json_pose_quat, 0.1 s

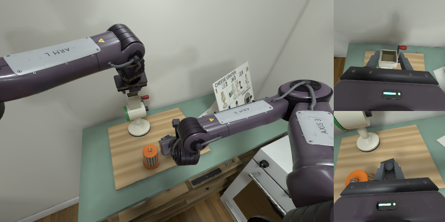R 484 -145 104, 76 1 -65, 1 -100 -1, 26. L 666 -33 277, 65 4 -76, 7 -100 1, 56. Base. Camera 138 -28 597, 71 -23 -66, -30 -95 0
{"right": {"position": [0.484, -0.145, 0.104], "rotation": [0.005, -0.907, -0.001, -0.421], "gripper": 0.026}, "left": {"position": [0.666, -0.033, 0.277], "rotation": [0.008, -0.937, -0.033, -0.347], "gripper": 0.056}, "base": [0.000, 0.000, 0.000]}

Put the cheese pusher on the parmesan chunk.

{"right": {"position": [0.491, -0.141, 0.149], "rotation": [0.008, -0.905, -0.036, -0.423], "gripper": 0.000}, "left": {"position": [0.640, -0.022, 0.297], "rotation": [-0.012, -0.934, 0.010, -0.357]}}
